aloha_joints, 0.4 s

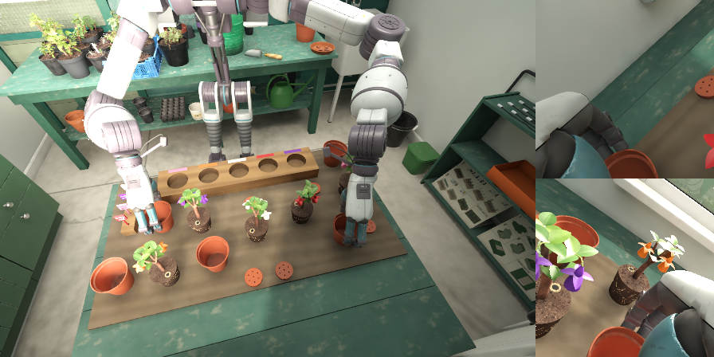R joints 49 29 -40 99 30 -78 28, 743 -105 88, 0 0 -100, 97 23 0, 84, tips 22 0 154, 30 104 155, 6 104 155. L joints 78 63 -81 84 64 -46 28, 779 475 95, -1 1 -100, -100 3 1, 83, tips 22 -6 153, 30 -109 155, 6 -110 154. Torso joints 559. Base. Camera 1141 252 733, -64 -2 -76, -1 100 -1
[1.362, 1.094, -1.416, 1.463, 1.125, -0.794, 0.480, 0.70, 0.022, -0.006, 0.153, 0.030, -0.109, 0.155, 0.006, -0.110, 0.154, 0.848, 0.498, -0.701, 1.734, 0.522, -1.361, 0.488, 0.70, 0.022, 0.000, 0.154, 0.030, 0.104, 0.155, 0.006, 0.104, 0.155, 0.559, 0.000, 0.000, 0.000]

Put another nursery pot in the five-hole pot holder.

[1.438, 1.124, -1.422, 1.511, 1.167, -0.858, 0.468, 0.58, 0.022, -0.013, 0.154, 0.030, -0.105, 0.155, 0.006, -0.107, 0.154, 0.903, 0.499, -0.681, 1.786, 0.558, -1.455, 0.500, 0.58, 0.021, 0.007, 0.154, 0.030, 0.099, 0.155, 0.006, 0.102, 0.155, 0.558, 0.000, 0.000, 0.000]
